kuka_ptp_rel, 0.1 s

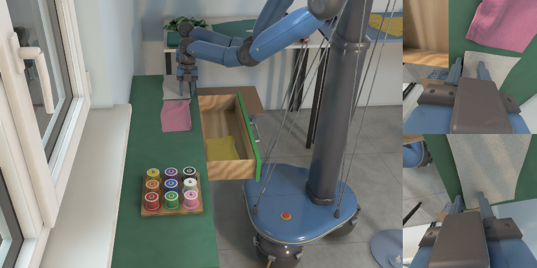R joints 19 16 89 1 -103 -108, 517 -361 768, 4 0 -100, 100 0 4, 38. L joints -42 41 47 -1 -87 132, 518 -177 763, 4 0 -100, 100 0 4, 38. Torso joints 618. Base. Camera 565 1553 1682, -5 -83 -55, -100 7 0

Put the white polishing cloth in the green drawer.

L: PTP_REL {A1 0.01, A2 0.05, A3 -0.09, A4 0.01, A5 0.03, A6 -0.01}
L: GRIP(38.2)
